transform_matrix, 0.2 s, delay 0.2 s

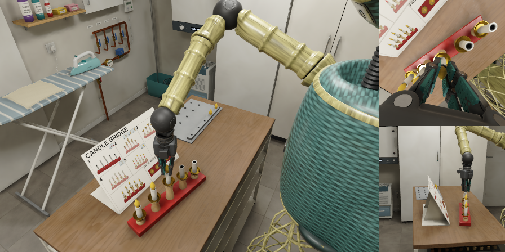R 588 152 211, 0 0 -100, -90 -45 0, 15. Base. Camera 142 716 947, 42 -69 -60, -86 -51 -1
matrix: 0.446 -0.895 0.001 0.588 -0.895 -0.446 0.005 0.152 -0.004 -0.003 -1.000 0.211; gripper: 0.015
base: 0.000 0.000 0.000

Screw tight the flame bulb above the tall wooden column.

matrix: -0.401 -0.916 -0.005 0.588 -0.916 0.401 0.007 0.152 -0.004 0.008 -1.000 0.212; gripper: 0.000
